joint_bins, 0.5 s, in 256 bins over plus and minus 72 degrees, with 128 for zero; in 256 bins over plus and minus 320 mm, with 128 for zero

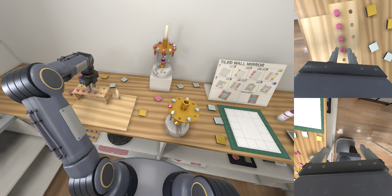R joints -3 -32 -27 88 -35 110 41, 118 -483 1192, 0 0 -100, -98 -21 0, 110. L joints 11 29 -8 74 -30 66 66, 523 457 1001, 6 25 -97, 96 -26 0, 29. Torso joints 493. Base. Head 8 49. Camera 48 11 1504, 65 9 -75, 14 -99 0

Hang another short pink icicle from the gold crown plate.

128 128 128 128 128 128 128 255 129 130 127 134 127 119 131 68 128 128 128 128 128 128
